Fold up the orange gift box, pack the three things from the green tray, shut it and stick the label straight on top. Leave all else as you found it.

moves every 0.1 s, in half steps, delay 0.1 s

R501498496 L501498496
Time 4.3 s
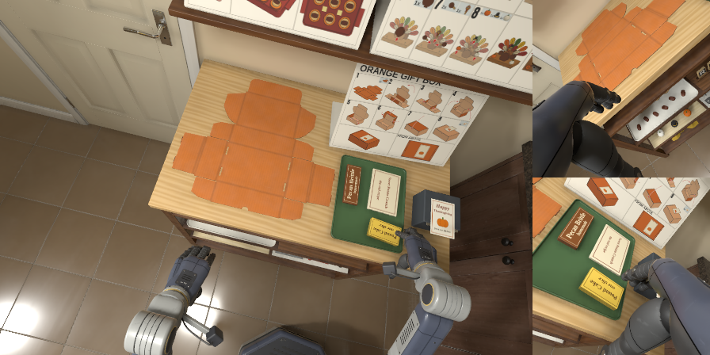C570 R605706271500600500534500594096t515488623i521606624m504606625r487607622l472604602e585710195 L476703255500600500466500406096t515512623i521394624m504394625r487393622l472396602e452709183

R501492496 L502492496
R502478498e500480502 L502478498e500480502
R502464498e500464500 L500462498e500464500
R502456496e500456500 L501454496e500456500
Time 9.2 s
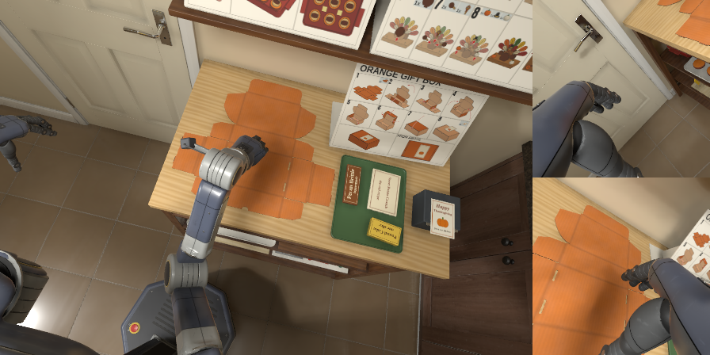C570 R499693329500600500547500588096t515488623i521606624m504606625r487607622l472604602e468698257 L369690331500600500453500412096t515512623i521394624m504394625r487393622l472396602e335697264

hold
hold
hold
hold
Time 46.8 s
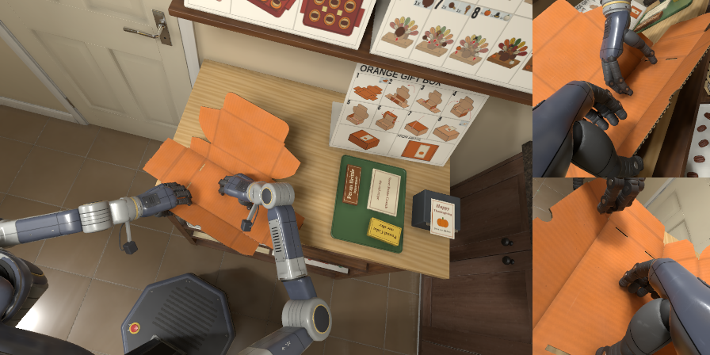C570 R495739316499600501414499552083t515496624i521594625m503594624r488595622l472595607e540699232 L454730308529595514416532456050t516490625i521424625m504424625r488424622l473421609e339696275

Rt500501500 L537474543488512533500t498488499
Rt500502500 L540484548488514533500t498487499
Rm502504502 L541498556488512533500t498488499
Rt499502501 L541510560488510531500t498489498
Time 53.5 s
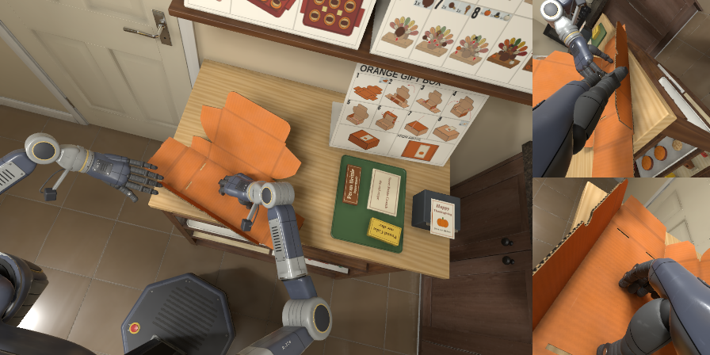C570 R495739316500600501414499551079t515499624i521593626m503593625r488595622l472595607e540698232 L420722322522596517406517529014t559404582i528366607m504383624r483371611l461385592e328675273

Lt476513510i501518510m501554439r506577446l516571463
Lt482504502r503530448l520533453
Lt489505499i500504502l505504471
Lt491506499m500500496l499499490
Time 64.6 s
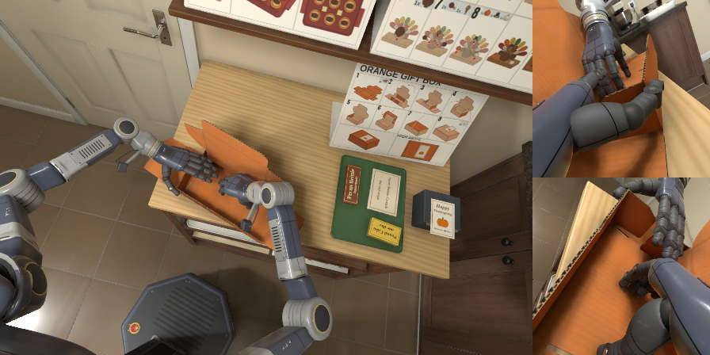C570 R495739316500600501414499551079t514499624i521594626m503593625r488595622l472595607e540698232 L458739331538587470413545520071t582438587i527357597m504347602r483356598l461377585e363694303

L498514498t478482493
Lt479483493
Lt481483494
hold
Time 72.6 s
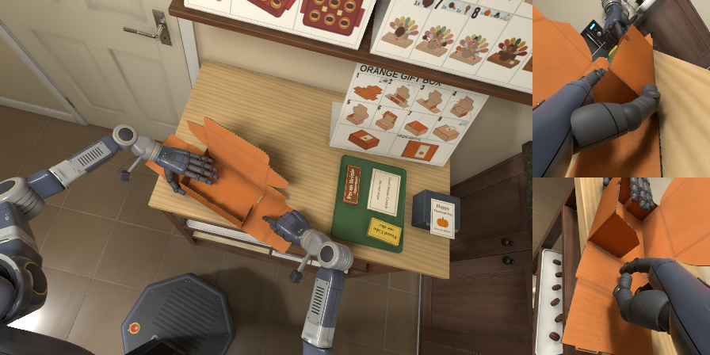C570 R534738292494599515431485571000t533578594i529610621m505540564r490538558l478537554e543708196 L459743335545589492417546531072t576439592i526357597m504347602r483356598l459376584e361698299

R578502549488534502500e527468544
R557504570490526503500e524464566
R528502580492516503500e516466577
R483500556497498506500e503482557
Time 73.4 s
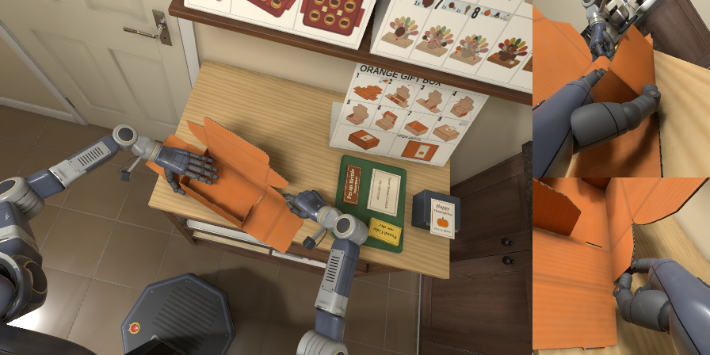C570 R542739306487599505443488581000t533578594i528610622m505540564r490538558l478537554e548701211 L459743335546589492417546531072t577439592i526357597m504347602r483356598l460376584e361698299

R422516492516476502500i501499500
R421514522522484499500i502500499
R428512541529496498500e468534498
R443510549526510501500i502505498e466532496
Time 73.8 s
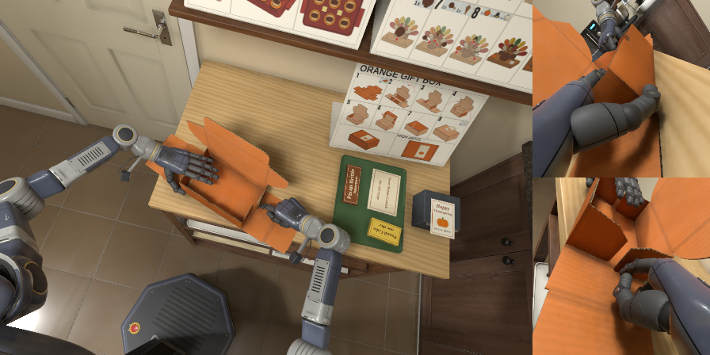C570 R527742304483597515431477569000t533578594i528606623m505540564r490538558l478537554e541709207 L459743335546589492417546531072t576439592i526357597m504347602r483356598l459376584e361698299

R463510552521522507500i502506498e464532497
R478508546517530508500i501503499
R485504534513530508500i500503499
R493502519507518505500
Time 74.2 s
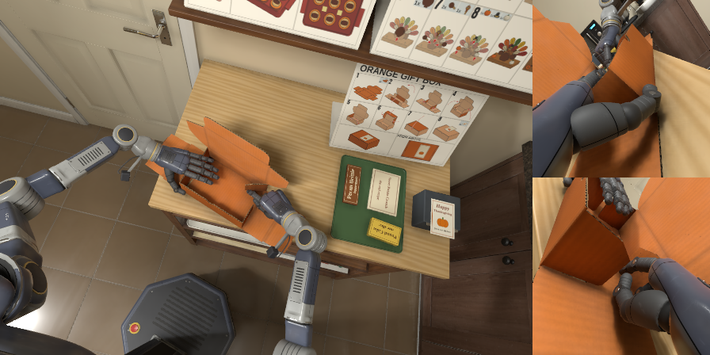C570 R517744315483593533442463573000t533578594i530610621m505540564r490538558l478537554e534716206 L459743335546589492417546531072t576439592i526357597m504347602r483356598l459376584e361698299

R499500504502504500500
R506498489496488498500i499501500
R509494475493476493500i499500500
R506480467490476487500
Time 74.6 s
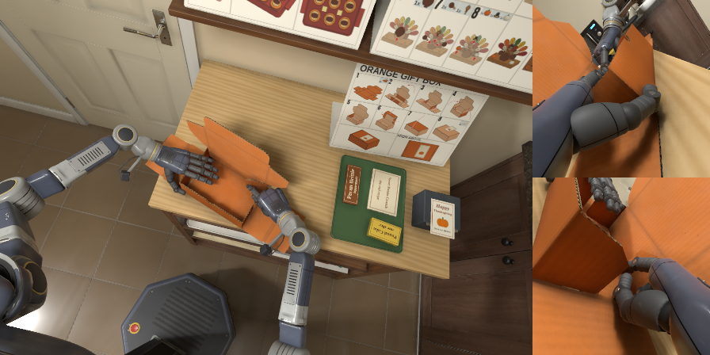C570 R517744316483592536445461574000t533578594i530612621m505540564r490538558l478537554e532718205 L459743335546589492417546531072t576439592i526357597m504347602r483356598l459376584e361698299

R501462464486480480500i499499500
R489446460487490472500e541466495
R477438457488498468500e538466489
R470442450490504468500
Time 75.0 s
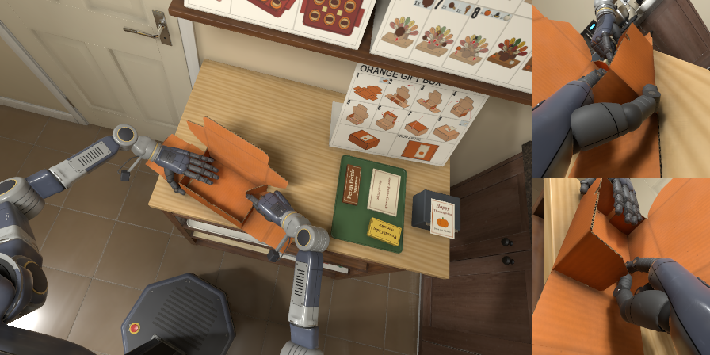C570 R518736308494596526431477568000t532578595i529610621m505540564r490538558l478537554e540711205 L459743335546589492417546531073t577439592i526357597m504347602r483356598l459376584e361698299

R473456446492504471500i500500501
R493478459492502481500
R515494476t502500499i500499500 L498522504499496506500
R528502487 L501522510506496503500
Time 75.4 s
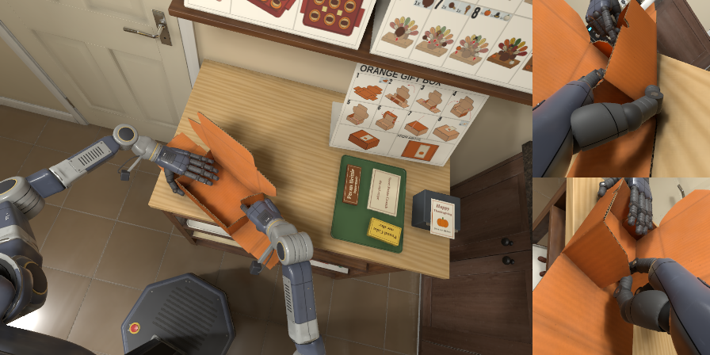C570 R515727298514597520430496571000t531578595i529611622m505540564r490538558l478537554e545707202 L459743335545589491417545533075t578442592i526357597m504347602r483356598l460376584e361697299

R529500494t502500499 L502520514512496498500
R516476498 L500520512510494499500
R506454497502500502500
R525472475508498513500e497504461 L499522506499496504500
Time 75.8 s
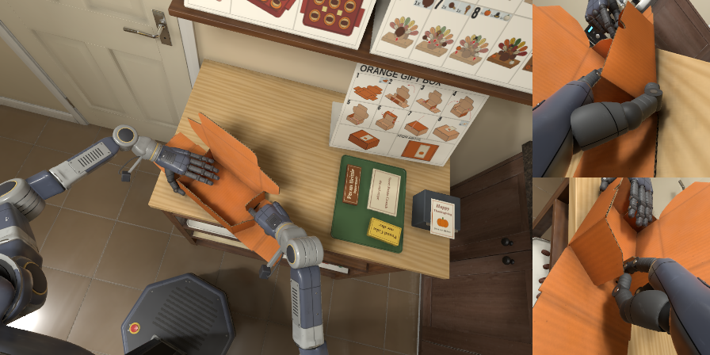C570 R520725295515597519430496571000t534578594i529610621m505540564r490538558l478537554e546706200 L460743336547588497418545535074t580440590i526356597m504347602r483356598l460378587e361698299

R555504447515498524500t499500500 L498522500496498503500
R571524435518498529500 L498522498496498503500
R573538435520498529500 L501522496493498505500
R568552440518498529500
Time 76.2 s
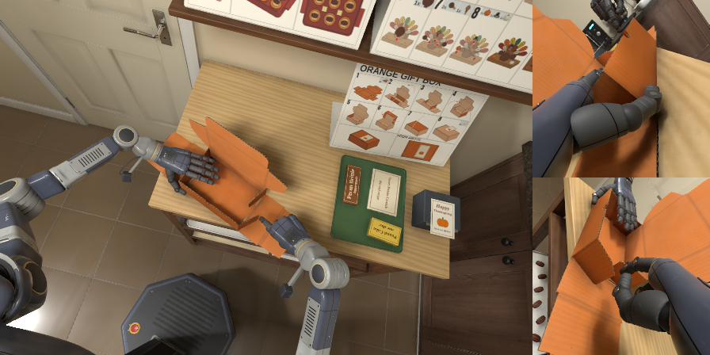C570 R530723286499596529431479569000t533578594i529610621m505540564r490538558l478537554e540711187 L460743336546589496417545533074t578441592i526356597m504347602r483356598l460378586e361698299

R564562444515498526500
R561570447513498522500e468518480
R559572449514500520500e483508488
R550562456512500518500
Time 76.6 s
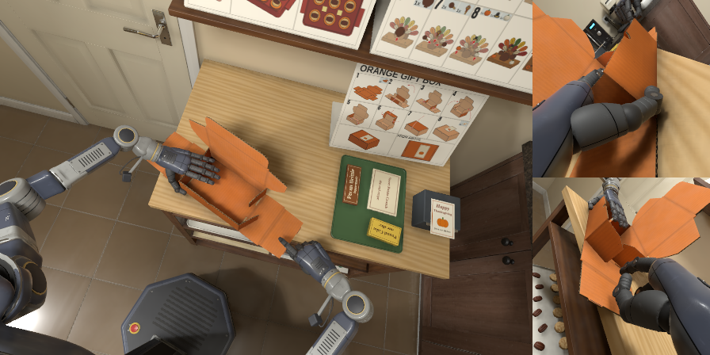C570 R544736274480589542437456564000t533578594i529610621m505540564r490538558l478537554e528718180 L460743336546589495417545532075t577442593i526356597m504347602r483356598l459377585e361698299

R539550465510500515500
R520528482
R506508497
hold
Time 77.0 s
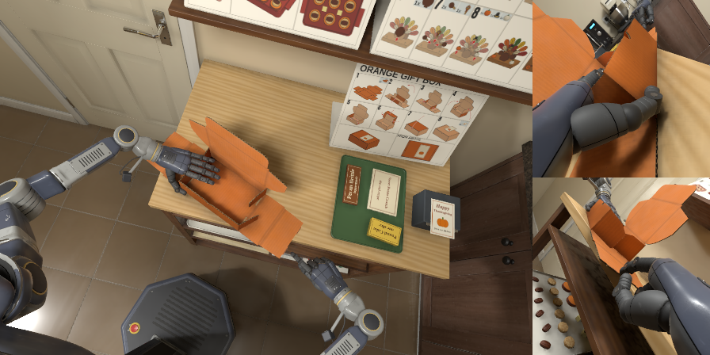C570 R552746266471582549442444560000t533578594i529610621m505540564r490538558l478537554e528719180 L460743336546589495417545532075t577441593i526356597m504347602r483356598l459377585e361698299

R500500500
R500500500500500500500
hold
R489492507496500498500 L500522502499500504500
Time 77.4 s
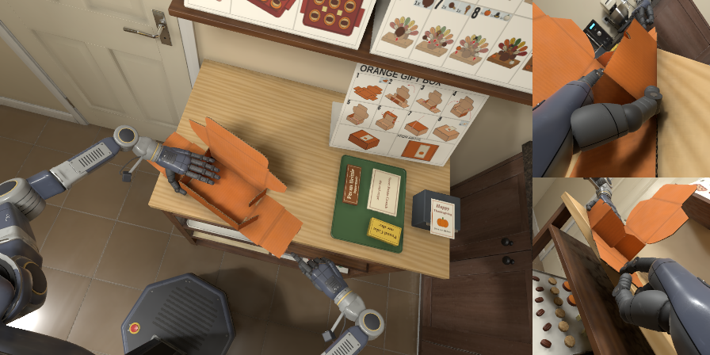C570 R552746266471583548442445560000t533578594i529610621m505540564r490538558l478537554e528719180 L460743336546589495417545532075t577442593i526356597m504347602r483356598l459377585e362698299

R471478518489504491500 L501522504504500502500
R452472530484504482500 L503522506506500501500
R434472542481502477500e490504497 L503524506506498501500
R425480551481498475500e503500504 L503524506506498503500
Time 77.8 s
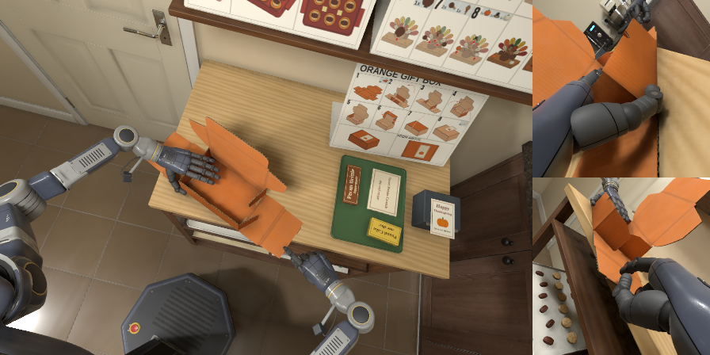C570 R545742271480589541438456565000t533578594i529610621m505540564r490538558l478537554e525720179 L461743336547588497418546534075t579441592i526356597m504347602r483356598l460379587e362699298

R420490556481494475500e516496518
R428496557482494480500e526492530
R445498551488494484500e534486535
R464500546491492489500
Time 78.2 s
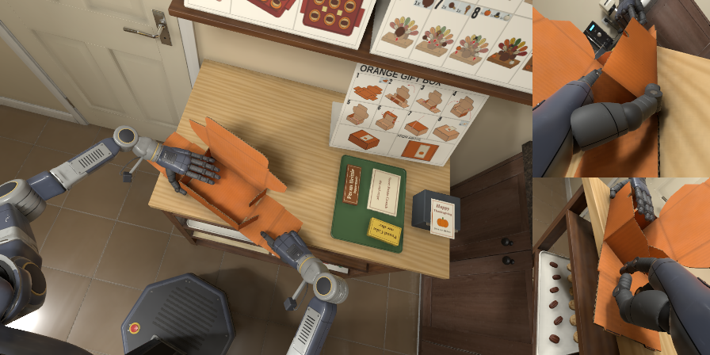C570 R528740282495596528430477568000t533578594i529610621m505540564r490538558l478537554e529719183 L461743336547588498418545534074t579441591i526356597m504347602r483356598l460379588e362699298

R480502544493492495500
R489504539494494501500
R492504531496494503500
R490504527497494506500
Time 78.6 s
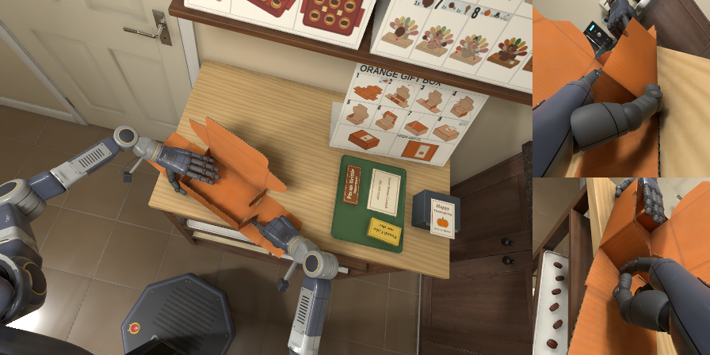C570 R524740290497598522426483565000t533578594i529610621m505540564r490538558l478537554e536715192 L461743336547588498418545535074t579441591i526356597m504347602r483356598l460379588e362699298

R489504525497494506500
R498500514499498506500
R513496494503502506500i500501500
R523494479507506507500
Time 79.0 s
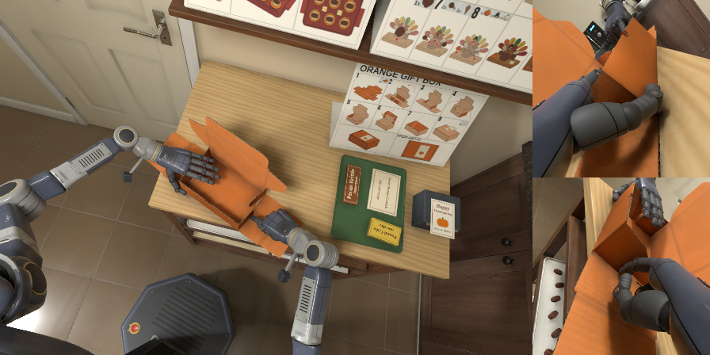C570 R523740294492598520425481563000t533578594i529609621m505540564r490538558l478537554e539713197 L461743336547588498418545534075t579441591i526356597m504347602r483356598l460379588e362699298

R525492475507506507500i500501500
R520494482503504504500
R509498493502502502500
hold
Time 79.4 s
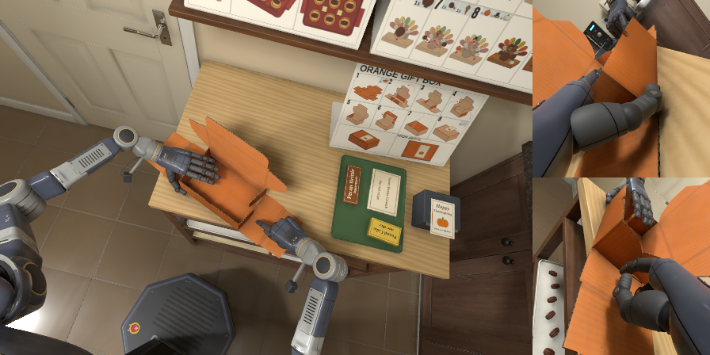C570 R527739289489596525428475565000t533578594i529610621m505540564r490538558l478537554e536715192 L461743336547588498418545534074t579441591i526356597m504347602r483356598l460379588e362699298

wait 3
R502502502
R501504504
hold
hold
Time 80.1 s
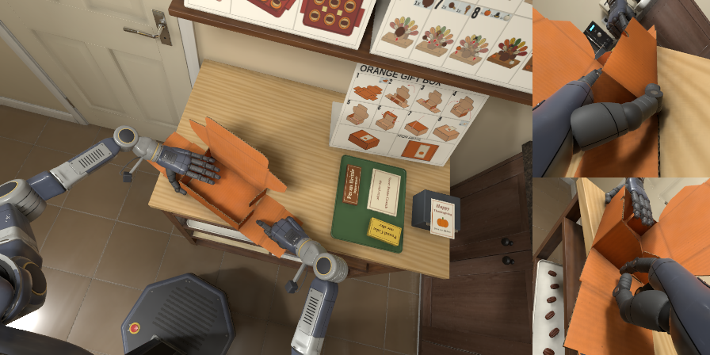C570 R527739290489596525428474565000t533578594i529610621m505540564r490538558l478537554e535716192 L461743336547588498418545534074t579441591i526356597m504347602r483356598l460379588e362699298

R502502502 L503524506506498501500
L503526508508498499500
L503526508
L503526506506498503500
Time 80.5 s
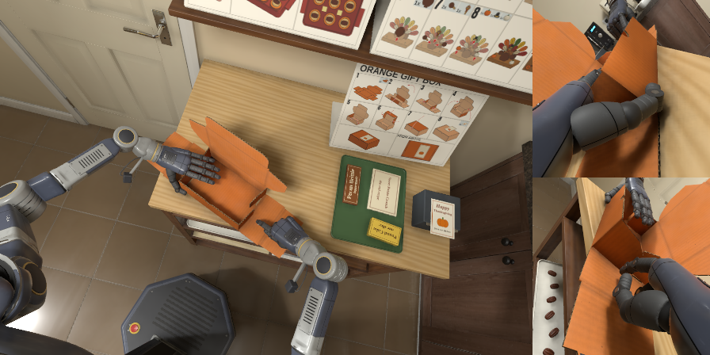C570 R527739290489596525428474565000t533578594i529610621m505540564r490538558l478537554e535716192 L461743337549587499418546535074t580441590i526356597m504347602r483356598l460380589e362700298

hold
hold
L503524508508498501500
L505524511512498500500e501504496
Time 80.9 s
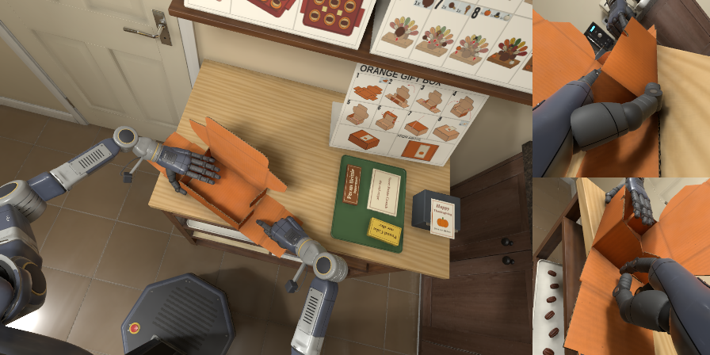C570 R527739290489596525428474565000t533578594i529610621m505540564r490538558l478537554e535716192 L461743337548588500418545535074t580441590i526356597m504347602r483356598l460380589e362699298

hold
L501524508
hold
hold
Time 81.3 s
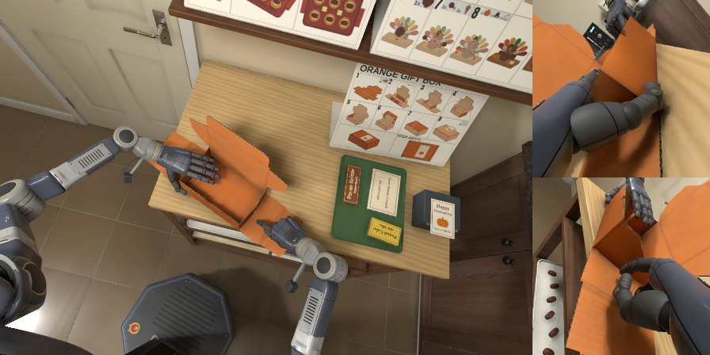C570 R527739290489596525428474565000t533578594i529610621m505540564r490538558l478537554e535715192 L461743337549587502418545536074t581440589i526356597m504347602r483356598l461380589e361699298

hold
hold
hold
R519498480503504504500 L503522510510498499500
R538496457509508509500
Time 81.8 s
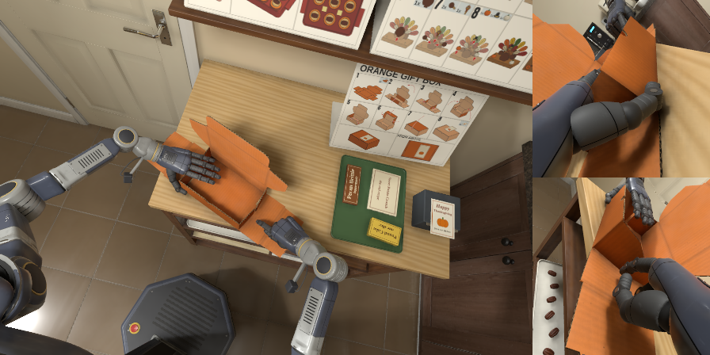C570 R527739290489596525428474565000t533578594i529610621m505540564r490538558l478537554e535715192 L461743337549587502418545536074t581440590i526356597m504347602r483356598l461380589e361699298

R552500440513510512500e464518449 L503522508510498499500
R559506431516512514500e458518450
R560522427518510516500e453520462
R557538431520508519500e457518474
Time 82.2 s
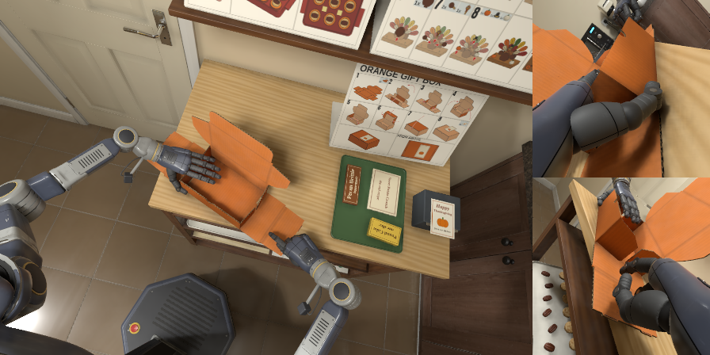C570 R538739277483592536436462567000t533578594i529610621m505540564r490538558l478537554e528719182 L462743338549587503419545538073t581440589i526356597m504347602r483356598l461381590e361699298

R548540442518506516500
R538532457515504512500
R521520477507502507500
hold
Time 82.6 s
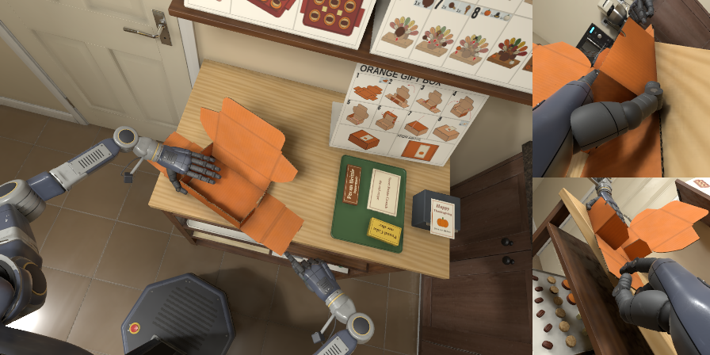C570 R548746265474583550445445563000t533578594i529610621m505540564r490538558l478537554e520722178 L462743338549587503419545538073t581440589i526356597m504347602r483356598l461381590e361699298

hold
hold
hold
hold
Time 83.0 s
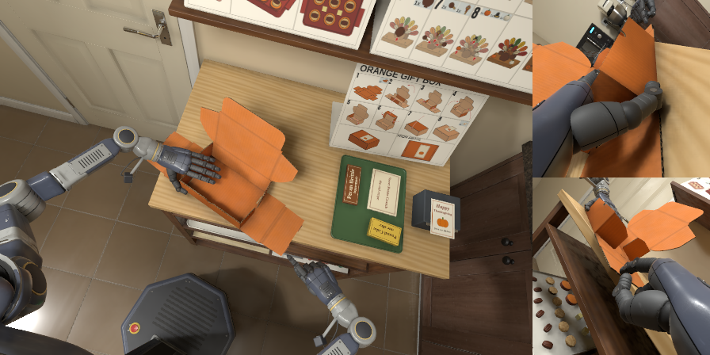C570 R549747264474582550446444563000t533578594i529610621m505540564r490538558l478537554e520722178 L462743338549587503419545538073t581440589i526356597m504347602r483356598l461381590e361699298

Lt505519504l499497496
Lt505521505
Lt508524505
Lt508523502l500497496
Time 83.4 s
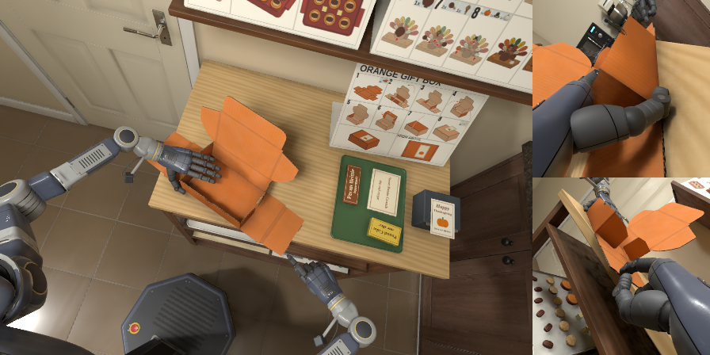C570 R549747264474582550446444563000t533578594i529610621m505540564r490538558l478537554e520722178 L462743338550587504419545537085t585451590i526356597m504347602r483356598l460380589e362699298

Lt508521501
Lt506518501
Lt504515501l500497496
hold
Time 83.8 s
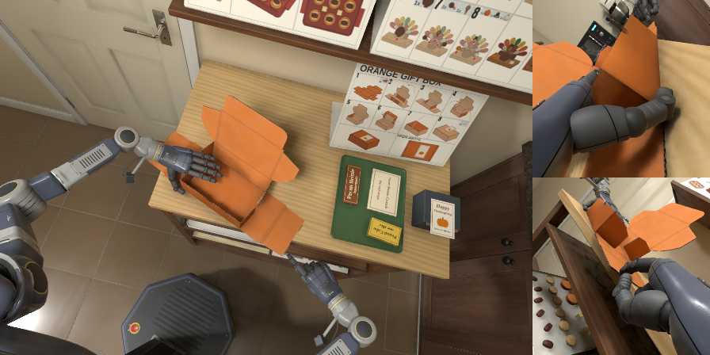C570 R549747264474582550446444563000t533578594i529610621m505540564r490538558l478537554e520722178 L463743339549587504418545536088t587455588i526357597m504347602r483356598l461379588e362699298

hold
R489470511495498495500
R479438523487494490500
R467422536482492486500e542476499
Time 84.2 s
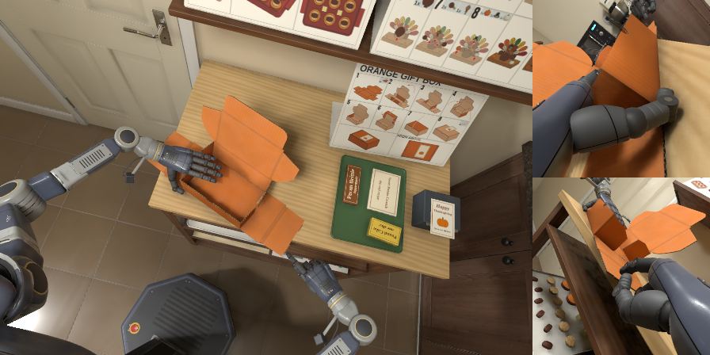C570 R547742265475585547444448564000t533578594i529610621m505540564r490538558l478537554e521722178 L463743339549587504418544536090t588457587i526357597m504347602r483356598l461379587e361699298

R456416547480492483500e558468505
R442424557480490481500e566462523
R433436568480490481500e569458541
R430446572480492481500e571450560
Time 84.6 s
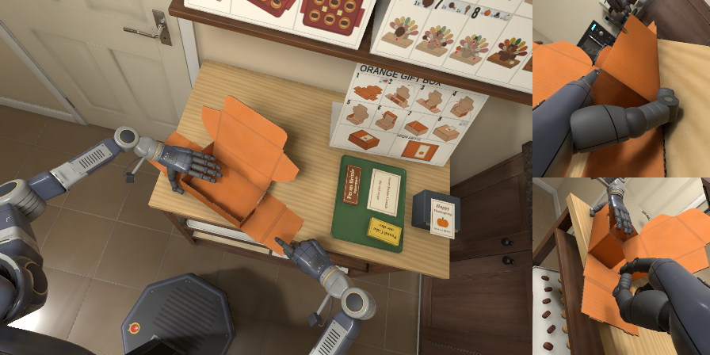C570 R537726276484594531433467566000t533578594i529610621m505540564r490538558l478537554e533715180 L462743339549587504418544536090t588457587i526357597m504347602r483356598l461379587e361699298

R428452573480492481500e569444575
R424464575484492484500e557446590
R420476576486494484500e540450598
R420486576488496486500e523452604
